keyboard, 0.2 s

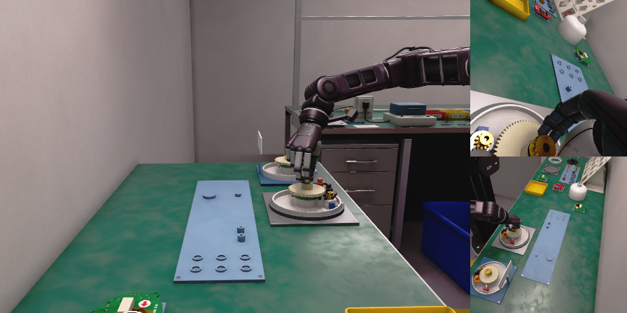R 160 254 825, 1 100 1, -54 1 -84, 22, tips 11 23 104, 20 56 105, 5 57 105, -8 34 52, -17 34 47. Base. Camera 332, 0 24 97, 100 1 0

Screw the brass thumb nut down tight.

> e19 x15 ring 0 0 -1 little 0 0 -1
